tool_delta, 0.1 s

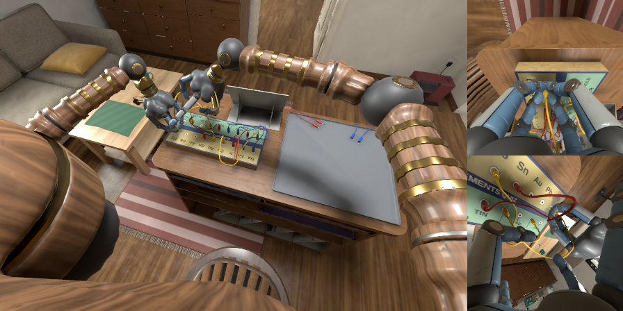R -159 543 611, -54 82 18, -71 -57 42, 56, tips 0 -38 168, 147 0 157, 0 38 168, -146 0 158. L -255 651 580, 28 96 -9, -43 20 88, 5, tips 0 12 177, 11 0 178, 1 -13 177, -15 0 178. Base. Camera 722, 0 83 55, 100 0 0

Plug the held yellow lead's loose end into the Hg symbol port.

R500501498500500500499t500500500i499500501m500499498r500500500 L501500503500499500495t500482488i471500478m499528480r530500479 B500500500
